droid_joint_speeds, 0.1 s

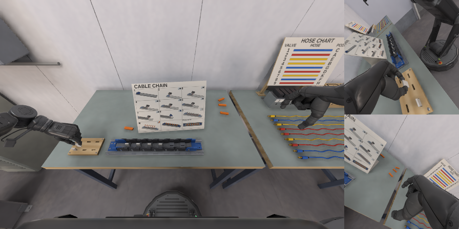R joints 144 100 -113 128 -96 87 -150, 327 -402 337, 0 0 -100, 100 0 0, 50, tips 15 3 124, 15 91 125, 7 44 74, -10 40 66, -22 39 59. L joints 84 79 -108 74 135 -74 -108, 355 484 89, 0 0 -100, -3 100 0, 7, tips 15 -30 124, 16 -60 125, 7 -45 63, -10 -42 56, -22 -42 51. Torso joints 395. Base. Head 0 48. Camera 69 1 626, 67 0 -74, 0 -100 0

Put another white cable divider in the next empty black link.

[0.00, 0.00, 0.00, 0.00, 0.00, 0.00, 0.00, 0.48, 0.000, 0.000, 0.000, 0.000, 0.000, 0.000, 0.000, 0.000, 0.000, 0.000, 0.000, 0.000, 0.000, 0.000, 0.000, 0.05, -0.02, 0.05, 0.47, -0.24, 0.21, 0.52, 1.00, 0.000, 0.000, 0.000, 0.000, 0.000, 0.000, 0.000, 0.000, 0.000, 0.000, 0.000, 0.000, 0.000, 0.000, 0.000, 0.000, 0.000, 0.000, 0.00, 0.00, 0.00]
